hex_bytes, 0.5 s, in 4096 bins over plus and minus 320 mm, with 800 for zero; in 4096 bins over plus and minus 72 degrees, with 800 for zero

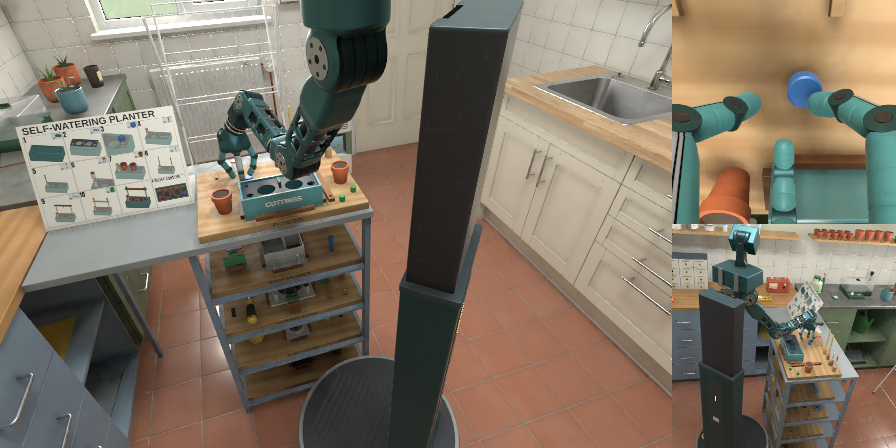R -322 595 1049, 0 100 0, 97 0 -23, 44, tips 0 -30 152, 26 15 152, -26 15 152. Base. Camera 661, -3 61 79, 100 4 0

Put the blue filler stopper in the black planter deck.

85D8387FC800800800B4C800800800800800800800800800800800800
